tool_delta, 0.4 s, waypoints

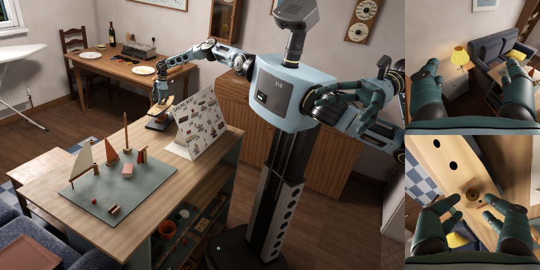R -197 771 1561, -8 99 -6, 58 0 -82, 40, tips 18 -28 131, 19 28 131, -19 27 131, -19 -27 131. L 349 278 592, -87 33 -38, -41 -2 91, 112, tips 19 66 131, 19 -66 131, -19 -66 131, -19 66 131. Base. Camera 924, 5 54 84, 100 -8 0

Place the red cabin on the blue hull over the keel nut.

R497500473493500432501t500500500i500500500m500500500r500500500 L500500500500500500500 B500500500
